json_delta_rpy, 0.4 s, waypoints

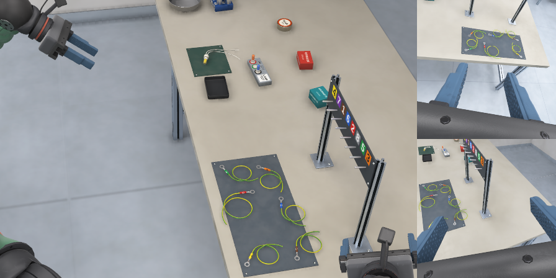R 567 -676 422, 81 42 -40, 55 -79 29, 110. L 588 149 424, 48 -67 -57, -77 -64 10, 49. Camera -265 -930 1466, 56 45 -70, 65 -76 3

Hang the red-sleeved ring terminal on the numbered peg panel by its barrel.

{"right": {"position": {"x": 0.3, "y": -0.3, "z": -0.3}, "rotation": {"roll": 0.0, "pitch": -0.1, "yaw": 0.0}}, "left": {"position": {"x": 64.5, "y": -118.4, "z": -99.2}, "rotation": {"roll": 7.4, "pitch": 5.4, "yaw": 2.9}, "grip": 0.18}}
